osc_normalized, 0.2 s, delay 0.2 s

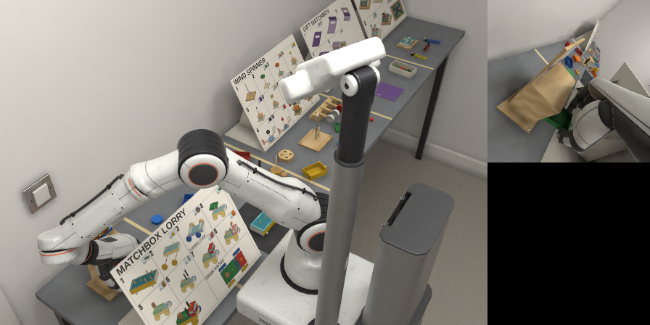R 483 276 87, -23 -2 -97, 5 -100 1, 27, tips 21 34 176, 22 100 178, 9 63 90, -14 61 81, -31 59 73. Base. Camera -308 801 1279, 44 -61 -66, -82 -57 -2

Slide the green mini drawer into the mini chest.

[0.003, 0.002, -0.004, 0.001, -0.007, -0.003, 0.84, 0.000, 0.000, 0.000, 0.000, 0.000, 0.000, 0.000, 0.000, 0.000, 0.000, 0.000, 0.000, 0.000, 0.000, 0.000, 0.000, 0.000, 0.000]
